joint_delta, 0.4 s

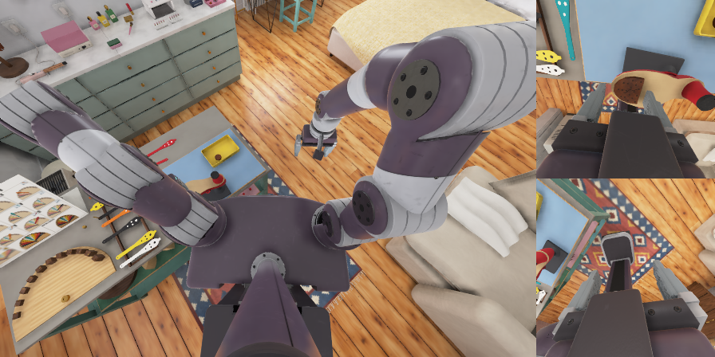R joints -10 1 16 129 0 33 10, 318 -144 1221, 0 0 -100, 0 -100 0, 94. L joints 55 33 29 123 -2 -5 -18, 209 399 1033, 1 0 -100, 58 -82 0, 69. Torso joints 929. Base. Camera -3 2 1779, 36 1 -93, 2 -100 0

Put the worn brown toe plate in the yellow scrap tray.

L493532515478507474500500 B500500500
